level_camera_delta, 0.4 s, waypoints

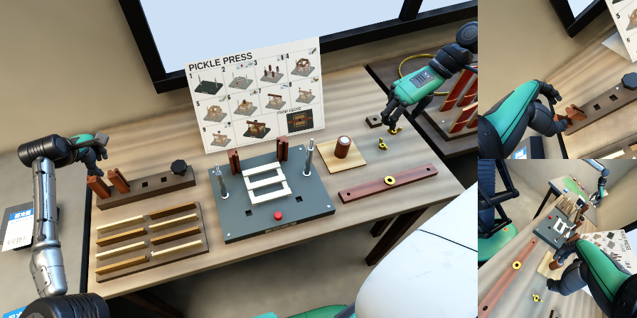R 363 599 527, 0 100 0, -96 0 -28, 43, tips 15 18 125, 24 76 126, 6 76 126, -10 40 66, -22 39 60. L -432 616 454, 1 100 -1, 24 -1 -97, 41, tips 14 -19 124, 24 -75 126, 6 -75 126, -10 -40 66, -22 -39 60. Base. Camera 796, -8 81 58, 100 10 0

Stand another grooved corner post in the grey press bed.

R500500500t500500500l500500500 L448529491501500501501t500500500i500500500m500500500r500500500l500500500 B500500500
